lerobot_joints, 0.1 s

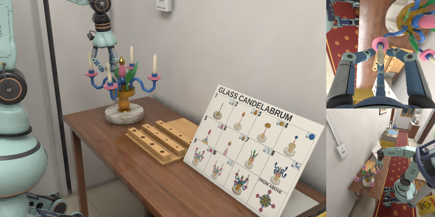R joints 23 -13 117 6 62 2, 312 -119 278, 7 -1 -100, 89 -45 6, 31, tips 0 -24 146, 20 12 146, -20 12 146. Torso joints 175. Base. Camera -507 -1267 669, 65 66 -38, 71 -70 -1
{"j1.pos": 22.9, "j2.pos": -12.5, "j3.pos": 116.5, "j4.pos": 5.9, "j5.pos": 62.3, "j6.pos": 1.8, "grip.pos": 22, "thumb_x.pos": 0.0, "thumb_y.pos": -23.5, "thumb_z.pos": 146.4, "index_x.pos": 20.3, "index_y.pos": 12.1, "index_z.pos": 146.5, "middle_x.pos": -20.4, "middle_y.pos": 11.9, "middle_z.pos": 146.5, "t1.pos": 175.2, "forward.pos": 0.0, "left.pos": 0.0, "turn_left.pos": 0.0}

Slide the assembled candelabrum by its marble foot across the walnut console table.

{"j1.pos": 23.4, "j2.pos": -13.8, "j3.pos": 112.5, "j4.pos": 5.8, "j5.pos": 67.5, "j6.pos": 2.0, "grip.pos": 22, "thumb_x.pos": 0.0, "thumb_y.pos": -24.0, "thumb_z.pos": 146.5, "index_x.pos": 20.8, "index_y.pos": 12.5, "index_z.pos": 146.5, "middle_x.pos": -21.0, "middle_y.pos": 12.4, "middle_z.pos": 146.5, "t1.pos": 175.3, "forward.pos": 0.2, "left.pos": -0.1, "turn_left.pos": 0.0}
